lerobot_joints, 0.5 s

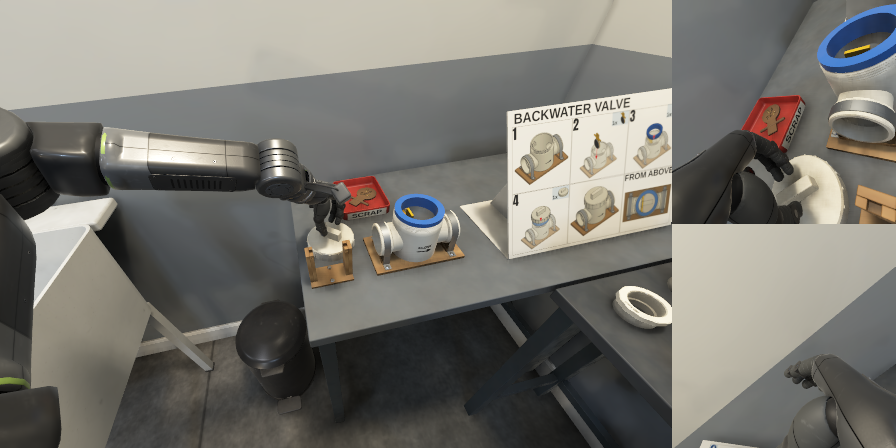R joints 66 96 -18 134 43 -89 149, 439 -470 381, 98 0 -21, -1 -100 -1, 96, tips 15 -12 123, 21 106 124, 4 106 125, -13 107 122, -28 104 102. L joints 127 46 -125 106 73 -46 57, 572 194 63, 0 0 -100, -98 21 0, 30, tips 15 -24 124, 23 -69 126, 6 -69 125, -10 -40 66, -21 -39 60. Torso joints 177. Base. Head 18 33. Camera 163 26 464, 69 26 -67, 30 -95 -5
{"right_j1.pos": 66.0, "right_j2.pos": 96.3, "right_j3.pos": -18.2, "right_j4.pos": 133.8, "right_j5.pos": 42.7, "right_j6.pos": -89.0, "right_j7.pos": 148.8, "right_grip.pos": 100, "right_thumb_x.pos": 14.9, "right_thumb_y.pos": -12.0, "right_thumb_z.pos": 123.1, "right_index_x.pos": 21.1, "right_index_y.pos": 105.7, "right_index_z.pos": 124.2, "right_middle_x.pos": 3.9, "right_middle_y.pos": 106.3, "right_middle_z.pos": 125.3, "right_ring_x.pos": -12.6, "right_ring_y.pos": 106.7, "right_ring_z.pos": 121.6, "right_little_x.pos": -28.2, "right_little_y.pos": 104.4, "right_little_z.pos": 102.2, "left_j1.pos": 127.1, "left_j2.pos": 45.7, "left_j3.pos": -124.7, "left_j4.pos": 105.6, "left_j5.pos": 72.8, "left_j6.pos": -46.4, "left_j7.pos": 56.7, "left_grip.pos": 31, "left_thumb_x.pos": 15.1, "left_thumb_y.pos": -24.4, "left_thumb_z.pos": 124.5, "left_index_x.pos": 23.5, "left_index_y.pos": -69.3, "left_index_z.pos": 125.6, "left_middle_x.pos": 6.4, "left_middle_y.pos": -69.3, "left_middle_z.pos": 124.9, "left_ring_x.pos": -9.7, "left_ring_y.pos": -40.1, "left_ring_z.pos": 66.3, "left_little_x.pos": -21.4, "left_little_y.pos": -39.1, "left_little_z.pos": 59.9, "t1.pos": 177.2, "forward.pos": 0.0, "left.pos": 0.0, "turn_left.pos": 0.0, "pan.pos": 17.9, "tilt.pos": 33.0}

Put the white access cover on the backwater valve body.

{"right_j1.pos": 66.0, "right_j2.pos": 96.3, "right_j3.pos": -18.3, "right_j4.pos": 133.9, "right_j5.pos": 42.6, "right_j6.pos": -89.0, "right_j7.pos": 148.9, "right_grip.pos": 100, "right_thumb_x.pos": 14.9, "right_thumb_y.pos": -12.0, "right_thumb_z.pos": 123.1, "right_index_x.pos": 21.1, "right_index_y.pos": 105.6, "right_index_z.pos": 124.2, "right_middle_x.pos": 3.9, "right_middle_y.pos": 106.3, "right_middle_z.pos": 125.3, "right_ring_x.pos": -12.6, "right_ring_y.pos": 106.7, "right_ring_z.pos": 121.6, "right_little_x.pos": -28.2, "right_little_y.pos": 104.3, "right_little_z.pos": 102.2, "left_j1.pos": 122.6, "left_j2.pos": 46.4, "left_j3.pos": -122.6, "left_j4.pos": 105.6, "left_j5.pos": 68.4, "left_j6.pos": -46.5, "left_j7.pos": 58.3, "left_grip.pos": 31, "left_thumb_x.pos": 15.1, "left_thumb_y.pos": -24.7, "left_thumb_z.pos": 124.6, "left_index_x.pos": 23.5, "left_index_y.pos": -69.3, "left_index_z.pos": 125.6, "left_middle_x.pos": 6.3, "left_middle_y.pos": -69.0, "left_middle_z.pos": 125.1, "left_ring_x.pos": -9.8, "left_ring_y.pos": -40.1, "left_ring_z.pos": 66.6, "left_little_x.pos": -21.0, "left_little_y.pos": -38.4, "left_little_z.pos": 59.9, "t1.pos": 177.4, "forward.pos": 0.0, "left.pos": 0.0, "turn_left.pos": 0.0, "pan.pos": 17.8, "tilt.pos": 32.9}
